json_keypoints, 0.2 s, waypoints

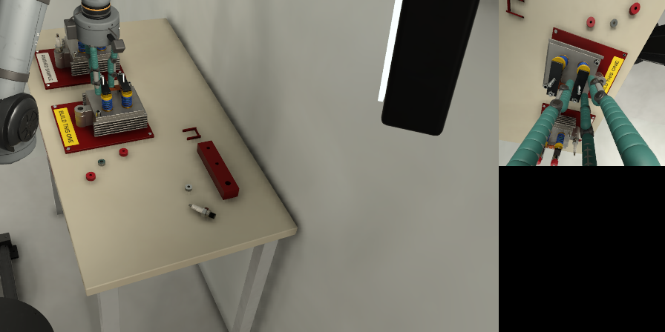R 454 254 979, 0 0 -100, -51 -86 0, 35. Base. Camera 224 -830 1808, 40 59 -70, 89 -42 15
{"arm": {"points": [454.5, 254.0, 1098.8, 468.3, 277.3, 978.7, 440.6, 230.1, 978.9]}, "base": [0.0, 0.0, 0.000]}

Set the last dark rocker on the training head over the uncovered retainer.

{"arm": {"points": [455.0, 254.0, 1098.7, 470.1, 279.6, 978.6, 439.0, 228.0, 978.8]}, "base": [-0.2, 0.3, -0.001]}
